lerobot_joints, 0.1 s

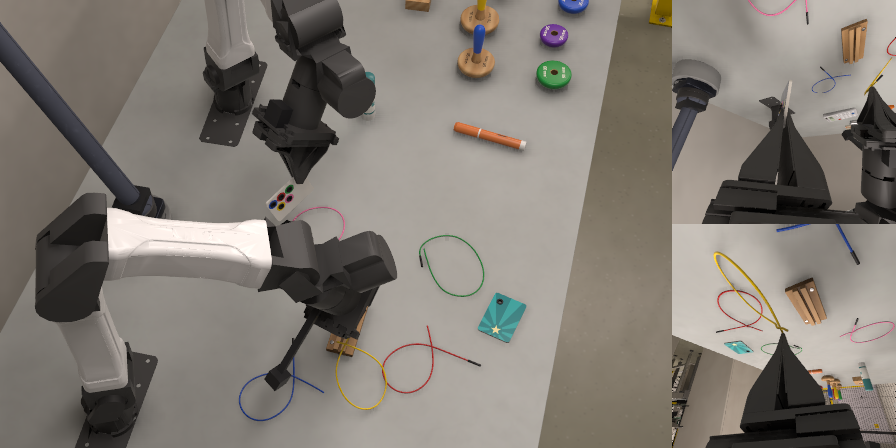R joints 23 2 111 45 73 -46, 368 -151 90, 22 41 -89, -94 33 -8, 0. L joints 43 5 88 77 57 -84, 261 32 181, -26 -51 -82, 78 -61 13, 2. Camera 544 -771 1278, -16 55 -82, 97 23 -4
{"right_j1.pos": 22.6, "right_j2.pos": 2.1, "right_j3.pos": 110.6, "right_j4.pos": 45.5, "right_j5.pos": 73.1, "right_j6.pos": -45.6, "right_grip.pos": 0, "left_j1.pos": 43.3, "left_j2.pos": 4.7, "left_j3.pos": 87.7, "left_j4.pos": 76.6, "left_j5.pos": 56.5, "left_j6.pos": -84.1, "left_grip.pos": 3}

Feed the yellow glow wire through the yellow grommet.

{"right_j1.pos": 25.0, "right_j2.pos": -1.1, "right_j3.pos": 110.5, "right_j4.pos": 47.4, "right_j5.pos": 71.4, "right_j6.pos": -56.0, "right_grip.pos": 0, "left_j1.pos": 43.3, "left_j2.pos": 4.7, "left_j3.pos": 87.7, "left_j4.pos": 76.6, "left_j5.pos": 56.5, "left_j6.pos": -84.1, "left_grip.pos": 0}
